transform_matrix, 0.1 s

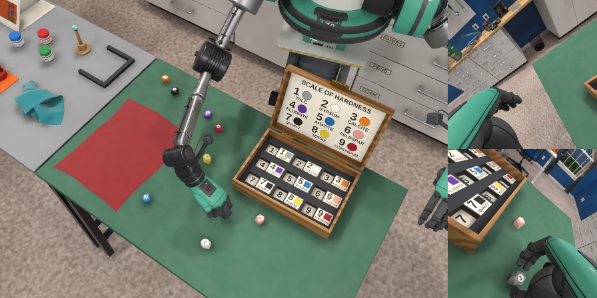R 590 -163 25, 1 0 -100, 29 96 0, 32, tips 15 24 124, 24 72 125, 7 72 125, -10 40 66, -21 39 59. L 503 347 232, 1 0 -100, -98 18 -1, 96, tips 15 12 123, 21 -106 124, 4 -106 125, -13 -107 122, -28 -104 102. Base. Camera 1065 26 1122, -51 -18 -84, -33 95 0
right matrix: -0.956 0.292 0.006 0.590 0.292 0.957 -0.005 -0.163 -0.007 -0.003 -1.000 0.025; gripper: 0.032; thumb: 0.015 0.024 0.124; index: 0.024 0.072 0.125; middle: 0.007 0.072 0.125; ring: -0.010 0.040 0.066; little: -0.021 0.039 0.059
left matrix: -0.180 -0.984 0.007 0.503 -0.984 0.180 -0.004 0.347 0.003 -0.007 -1.000 0.232; gripper: 0.096; thumb: 0.015 0.012 0.123; index: 0.021 -0.106 0.124; middle: 0.004 -0.106 0.125; ring: -0.013 -0.107 0.122; little: -0.028 -0.104 0.102
base: 0.000 0.000 0.000

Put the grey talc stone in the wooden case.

right matrix: -0.956 0.293 0.010 0.590 0.293 0.956 -0.004 -0.163 -0.011 -0.001 -1.000 0.020; gripper: 0.030; thumb: 0.015 0.025 0.124; index: 0.024 0.071 0.125; middle: 0.007 0.071 0.125; ring: -0.010 0.041 0.066; little: -0.021 0.038 0.060
left matrix: -0.181 -0.984 0.007 0.503 -0.984 0.181 -0.004 0.347 0.003 -0.008 -1.000 0.233
base: 0.000 0.000 0.001
